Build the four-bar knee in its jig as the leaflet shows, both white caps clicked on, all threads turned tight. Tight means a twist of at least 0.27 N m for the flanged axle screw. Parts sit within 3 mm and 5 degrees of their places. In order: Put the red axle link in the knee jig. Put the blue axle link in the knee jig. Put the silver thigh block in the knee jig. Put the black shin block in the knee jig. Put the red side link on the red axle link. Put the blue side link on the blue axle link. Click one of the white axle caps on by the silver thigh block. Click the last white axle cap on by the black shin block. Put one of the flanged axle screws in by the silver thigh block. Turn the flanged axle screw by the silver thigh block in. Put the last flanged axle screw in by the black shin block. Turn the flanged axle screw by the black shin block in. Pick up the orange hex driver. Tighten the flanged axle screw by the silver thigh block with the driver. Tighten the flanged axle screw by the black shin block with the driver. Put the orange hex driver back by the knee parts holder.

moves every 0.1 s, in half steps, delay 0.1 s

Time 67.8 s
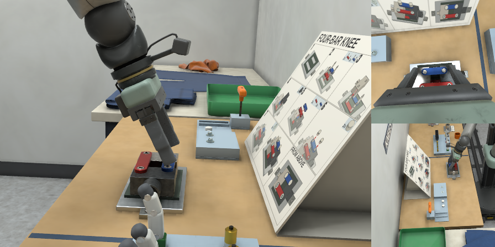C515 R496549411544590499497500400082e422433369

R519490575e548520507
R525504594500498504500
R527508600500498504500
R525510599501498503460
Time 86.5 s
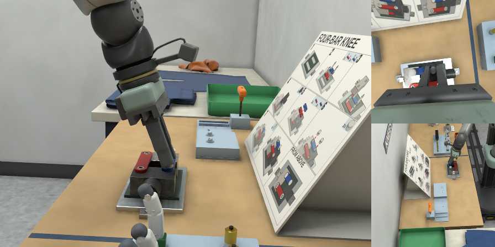C515 R495551403535594497492500400017e424434362

R500500500
R500494500
hold
R500492500
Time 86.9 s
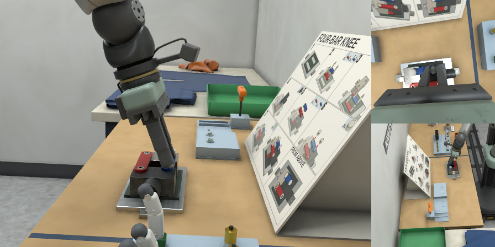C515 R495551403534594497492500400017e423434362

hold
hold
hold
R500500500
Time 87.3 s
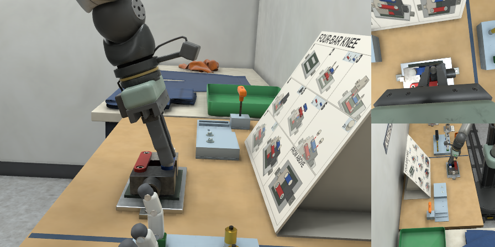C515 R495550403534594497492500400017e423434362

R500504500500500500511
hold
hold
hold
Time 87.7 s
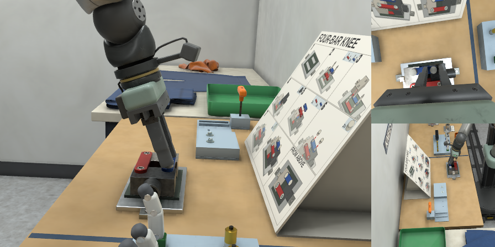C515 R495551403534594497492500400028e424434362

R500500500
R500494500
R501484503e492498493
R503470514501500503500
R510464529500500504500
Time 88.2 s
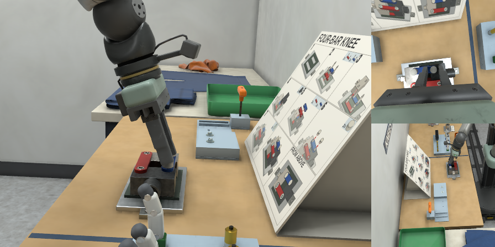C515 R495549404534594497492500400028e423434361

R521480559500500511500
R531500584501498515493
R536510594500498517500
R534510598502498518500
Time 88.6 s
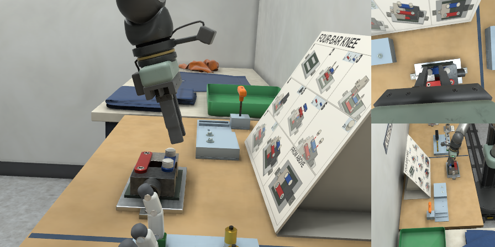C515 R499544416526596498493500400021e432438362

R535510596502498518500e589562535
R535510596501498515500e584566544
R535510596501498515500
R536510592501498515500
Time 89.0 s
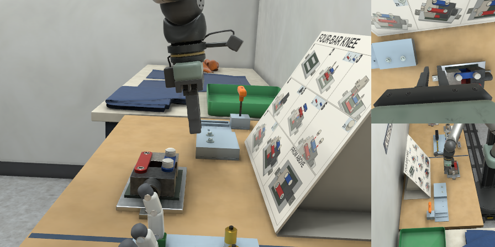C515 R507547437513599499494500400021e452452370

R530508579501500513500
R523508566502500511500
R516510544502500507500
R509514527501498503500
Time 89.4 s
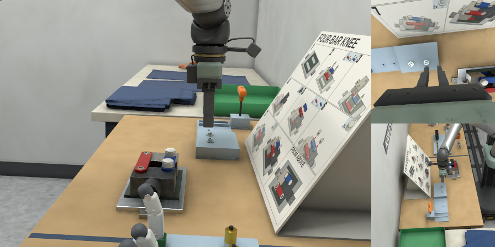C515 R513549455502600500495500400021e463466383

R504512512
R502510505500500500500
R502506501
R502504501
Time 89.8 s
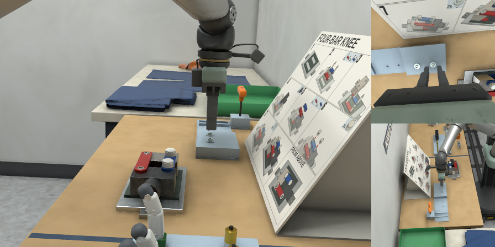C515 R515551459500600500495500400021e465469387

hold
hold
hold
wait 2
R498514499
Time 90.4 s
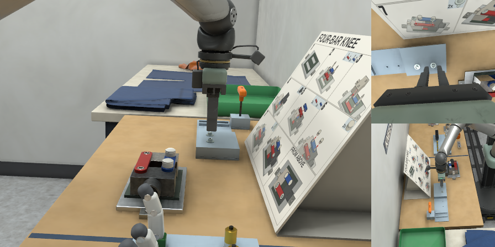C515 R515552459500600500495500400021e466470387

R496528499
R498528499
R500520500
hold
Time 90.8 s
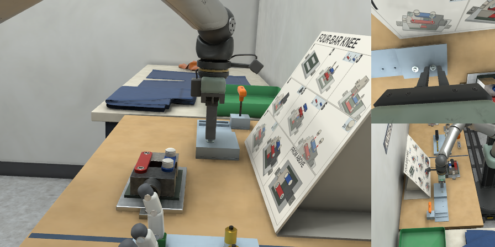C515 R515556459500600500495500400021e466471387

hold
R500500500500500500479
hold
hold
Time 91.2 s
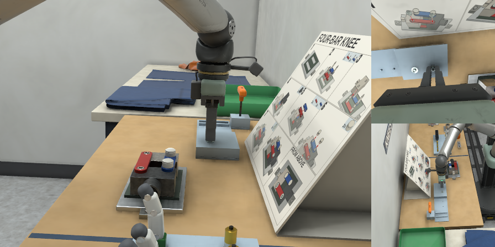C515 R515557459500600500495500400009e467471387

hold
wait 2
R500484500
R498468499
R493458491500494500500e490482481
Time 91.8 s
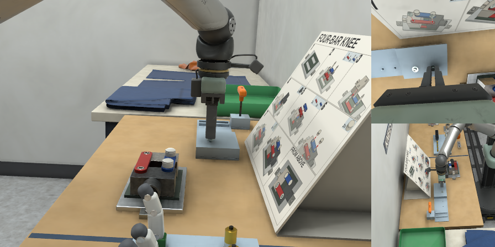C515 R515555459500600500495500400008e466471387

R482456479500486500500
R465468455500472500500
R450484434500458500500
R445492424499454502500
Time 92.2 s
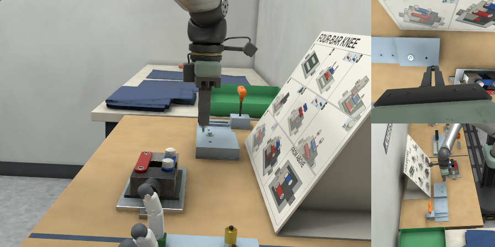C515 R509547452501600500512500401008e463464380

R442492425499454502500
R442492427499452502500e465470423
R442494425499452502500
R447494431500456500500
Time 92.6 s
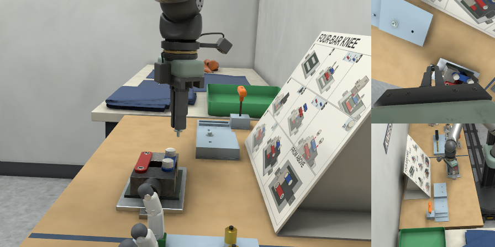C515 R496546435501600500547500412008e455456364

R452494440500462500500
R464496453499470502500
R476498468499480502500
R484498479499486502500
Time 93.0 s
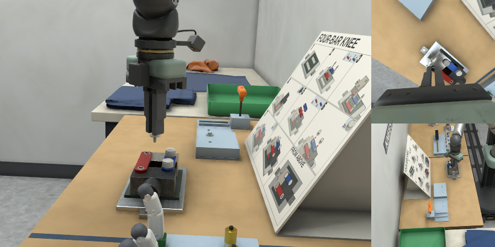C515 R487545423501600500568500427008e446451351

R490498486500492500500
R493500491500496500500
R495500496500496500500
R499500497
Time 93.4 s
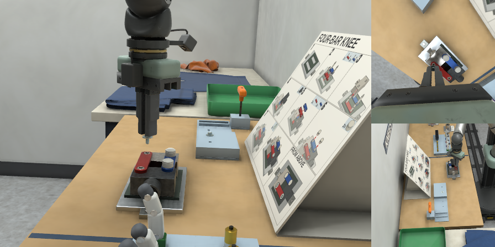C515 R484544420500600500572500431008e444450348

R499500497
hold
hold
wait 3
R501512498500498500500
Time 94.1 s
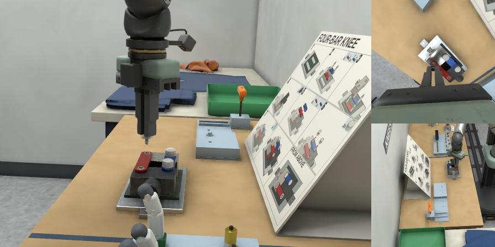C515 R484544419500600500573500432008e443450347

R503522499
R502522501
R500518500
R500516500
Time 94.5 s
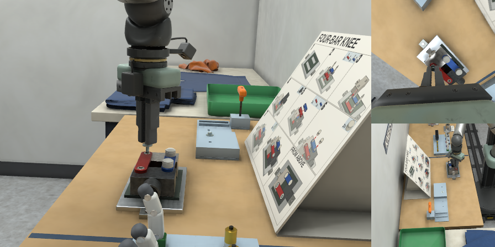C515 R484548419500600500574500432008e445451347

R500512500
R500508500
hold
hold
R500506500500550500500
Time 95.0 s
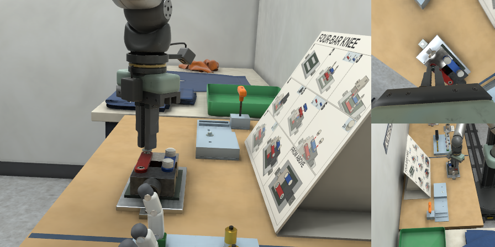C515 R484550419501600500574500432008e446452348

R500506500500600500500e477470534
R500506500500616500500
R501506498502616501500
R501506498500618500500
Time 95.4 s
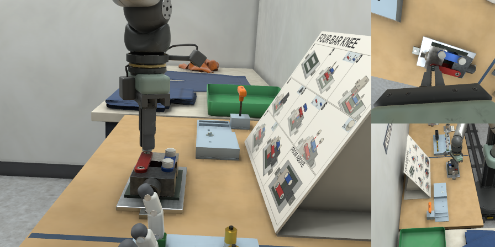C515 R484550419501600500534500406008e441446354

R501506498499618502500
R501506498499618502500e479480539
R501506498500618500500
R501506498500618500500
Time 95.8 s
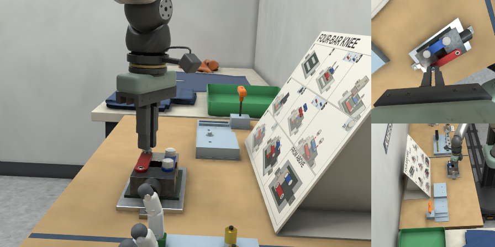C515 R484550419500600500439500421008e435440363

R501506498500618500500
R501506498500618500500e486490531
R501506498500618500500
R501506498500618500500
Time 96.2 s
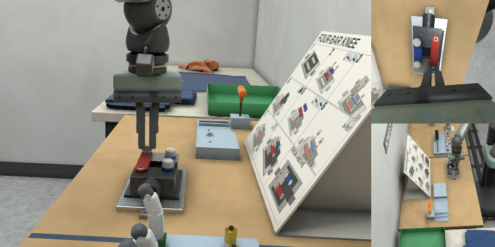C515 R484550419501600500401501487008e431437371

R501506498500618500500
R501506498500618500500e492498523
R501506498499618502500
R501506498502618501500
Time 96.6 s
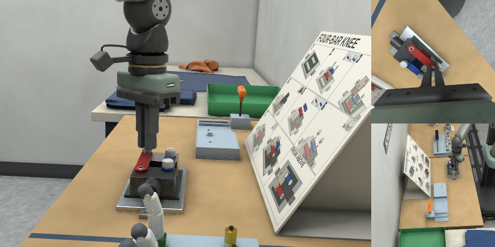C515 R484550419501600500436501577008e427435377

R501506498500618500500
R500506500500618500500
R500506500500616500500e494498515
R500506500500616500500
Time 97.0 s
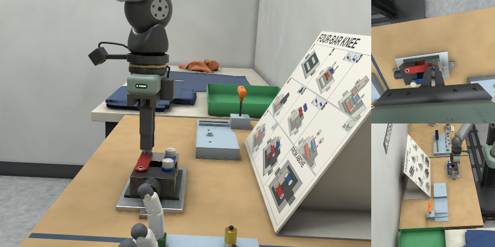C515 R484550419500600500520500598008e425434383

R501506498502618501500
R500506500502618501500
R500506500500618500500
R500506500500618500500e496500516
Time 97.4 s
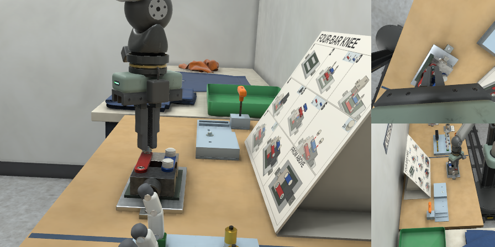C515 R484551419500600500589500546008e423434386

R500506500500618500500
R500506500500616500500
R500506500500610500500
R500506500500572500500
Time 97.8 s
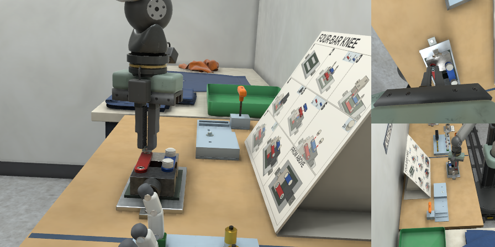C515 R484551419500600500592500460008e421434390

R500506500500530500510
hold
R500504500500502500500
hold
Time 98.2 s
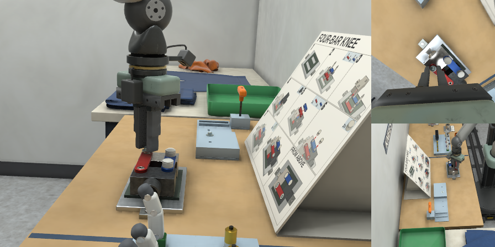C515 R484551419500600500574500433018e421434392

R500498500500492500500
R502500501500450500500e505500487
R502500501500406500500
R501500498500388500500
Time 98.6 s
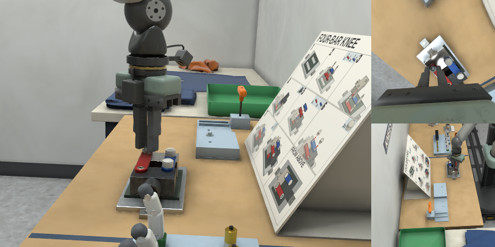C515 R484551419500600500584500446018e421434391

R500500500500386500500
R500500500500384500500e510500480
R500500500500384500500
R500500500500384500500
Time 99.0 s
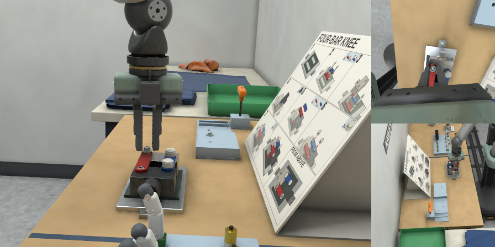C515 R484551419500600500596500529018e423434387

R500500500500384500500
R500500500500384500500e510502478
R500500500500384500500
R500500500500384500500
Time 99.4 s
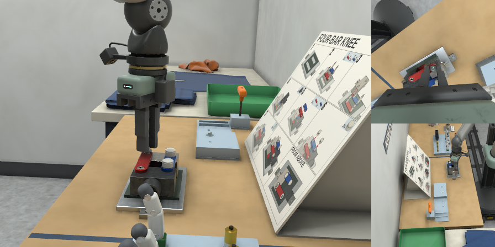C515 R484551419501600500537500593018e425434383

R500500500500384500500
R500500500498384499500e513506475
R500500500498384499500
R501500498500386500500
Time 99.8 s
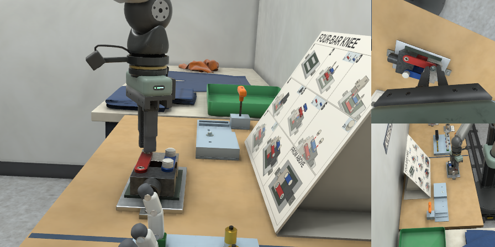C515 R484551419501600500450500587018e427435378

R500502500500384500500
R500502500500384500500e517508472
R500500500500384500500
R500500500498384499500
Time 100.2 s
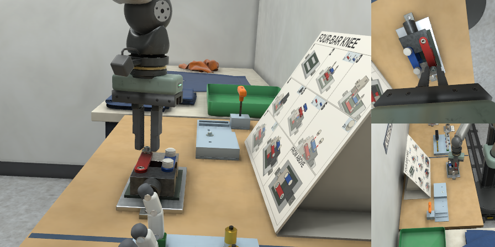C515 R484551419500600500401500516018e430437373

R500500500498384499500e519514466
R500500500500386500500
R501500498500386500500
R499500502500384500500e526520458
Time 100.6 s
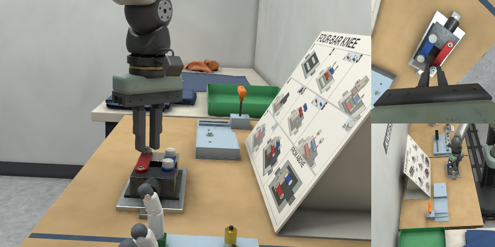C515 R485551419500600500419500442018e434440365

R500500500500384500500
R501500498500384500500
R498500499500386500500e532534454
R500500500500386500500
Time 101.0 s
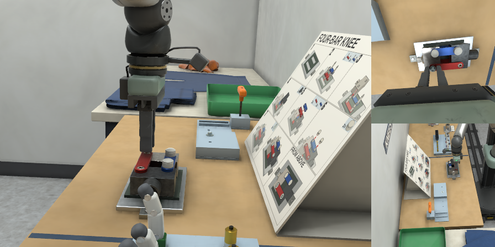C515 R484551419500600500506500400018e440445356

R500500500500392500500
R499500502500430500500
R500502500500472500482
hold
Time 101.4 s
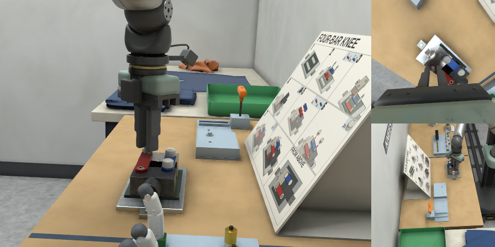C515 R484551419500600500571500430018e446452348

R500500500
hold
hold
hold
R500500500500548500500
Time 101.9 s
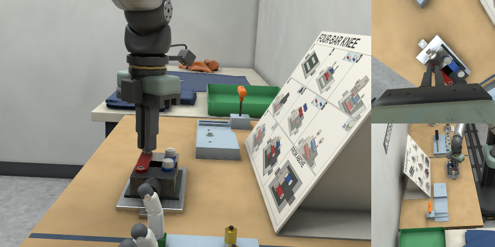C515 R484551419500600500573500432008e446452348

R500500500500598500500
R500500500500616500500e471466543
R500500500500616500500
R500500500500616500500
